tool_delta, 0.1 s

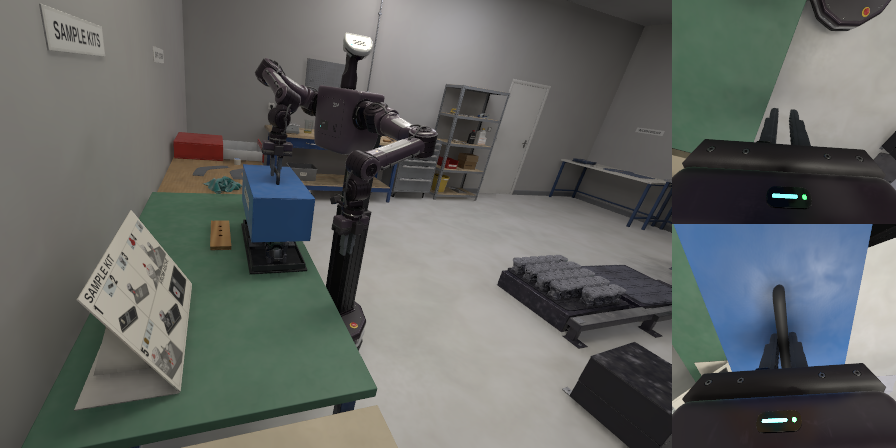R -194 340 1265, 0 100 0, 95 0 32, 14. L 99 479 947, 0 100 0, 81 0 59, 15. Base. Camera 661, 5 38 92, 99 -14 0

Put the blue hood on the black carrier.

R499501542500500500486 L499501501500500500500 B500500500
